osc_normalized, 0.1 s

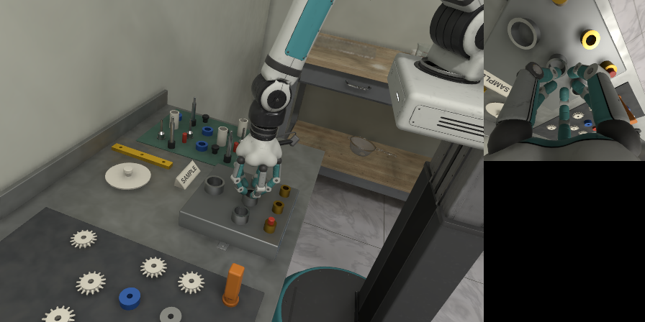R 423 222 109, -1 0 -100, 14 99 0, 27, tips 0 -22 146, 21 -7 147, 13 18 147, -13 17 146, -21 -7 146. Base. Camera 329 923 638, 15 -82 -54, -95 -27 15

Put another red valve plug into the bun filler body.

[0.108, -0.102, 0.011, 0.002, 0.003, -0.039, 0.66, 0.000, 0.000, 0.000, 0.000, 0.000, 0.000, 0.000, 0.000, 0.000, 0.000, 0.000, 0.000, 0.000, 0.000, 0.000, 0.000, 0.000, 0.000]
